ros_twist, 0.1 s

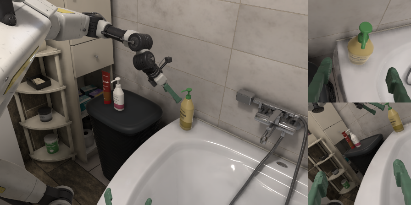R 431 -80 163, -1 100 -7, 93 -2 -37, 124. L 643 488 225, 57 21 -79, 34 -94 0, 104. Camera 451 -680 892, 7 85 -52, 100 -7 3

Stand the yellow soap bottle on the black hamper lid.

right_twist: {linear: {x: 0.000, y: 0.000, z: 0.000}, angular: {x: 0.00, y: 0.00, z: 0.00}}
right_gripper: {position: 0.124}
left_twist: {linear: {x: 0.114, y: 0.045, z: -0.120}, angular: {x: 0.00, y: 0.00, z: 0.00}}
left_gripper: {position: 0.104}
